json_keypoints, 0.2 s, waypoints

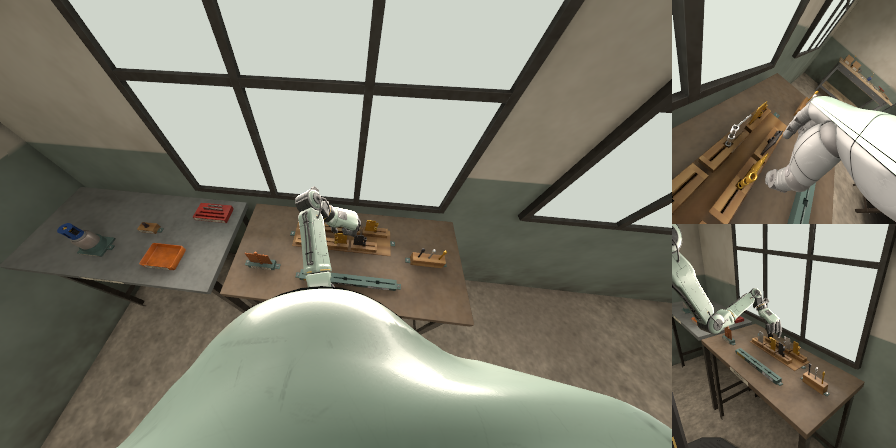R 590 -150 1005, 5 -4 -100, -16 -99 3, 42, tips 19 14 149, 20 98 150, 8 53 89, -13 48 80. Base. Camera 101 -13 1795, 55 -11 -83, -19 -98 0
{"arm": {"points": [583.7, -145.2, 1124.6, 594.9, -119.0, 1004.0, 584.9, -180.5, 1005.8], "thumb": [19.5, 14.0, 149.0], "index": [19.7, 98.3, 150.2], "middle": [7.8, 52.5, 89.2], "ring": [-13.2, 48.5, 80.2]}, "base": [0.0, 0.0, 0.000]}

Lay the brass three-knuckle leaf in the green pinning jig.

{"arm": {"points": [594.7, -132.9, 1112.5, 611.0, -105.5, 992.7, 593.1, -165.4, 992.9], "thumb": [19.5, 13.6, 149.1], "index": [19.6, 98.4, 150.2], "middle": [7.7, 52.5, 89.0], "ring": [-13.2, 48.5, 80.3]}, "base": [-0.2, 0.0, 0.000]}
